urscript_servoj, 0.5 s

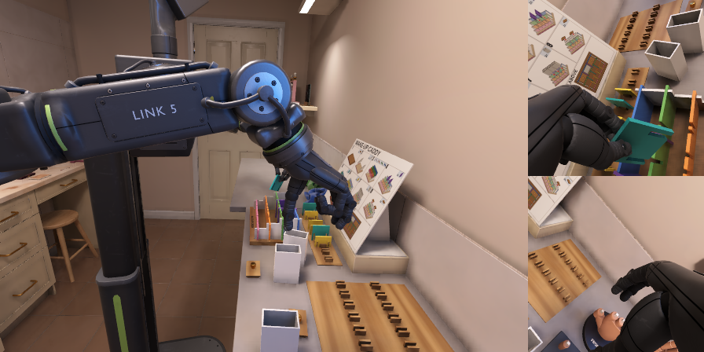R joints 106 127 -97 131 84 -64 4, 302 -470 322, 0 0 -100, 100 0 0, 65, tips 13 1 105, 20 78 106, 5 78 105, -8 34 56, -18 33 50. L joints 57 48 -72 123 59 -66 21, 421 81 206, -10 7 -99, -62 78 12, 0, tips 14 -33 104, 21 -44 106, 6 -45 105, -9 -36 47, -18 -35 43. Torso joints 933. Base. Camera 146 -783 497, 23 93 -30, 97 -22 4
servoj([1.8581, 2.2193, -1.6897, 2.2836, 1.4674, -1.1196, 0.0771]) # right
rq_move(49) # right
set_thumb([0.013, 0.001, 0.105]) # right
set_index([0.020, 0.078, 0.106]) # right
set_middle([0.005, 0.078, 0.105]) # right
set_ring([-0.008, 0.034, 0.056]) # right
set_little([-0.018, 0.033, 0.050]) # right
servoj([0.9971, 0.8294, -1.2628, 2.1425, 1.0302, -1.1588, 0.3749]) # left
rq_move(255) # left
set_thumb([0.014, -0.033, 0.104]) # left
set_index([0.021, -0.044, 0.106]) # left
set_middle([0.006, -0.045, 0.105]) # left
set_ring([-0.009, -0.036, 0.047]) # left
set_little([-0.018, -0.035, 0.043]) # left
set_torso([0.933])
set_base([0.000, 0.000, 0.0000])

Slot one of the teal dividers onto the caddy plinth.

set_ring([-0.009, 0.034, 0.055]) # right
servoj([0.9737, 0.8358, -1.3258, 2.1840, 0.9871, -1.0094, 0.0310]) # left
set_thumb([0.018, -0.062, 0.088]) # left
set_index([0.015, -0.027, 0.097]) # left
set_middle([0.003, -0.030, 0.096]) # left
set_base([0.000, 0.000, -0.0001])
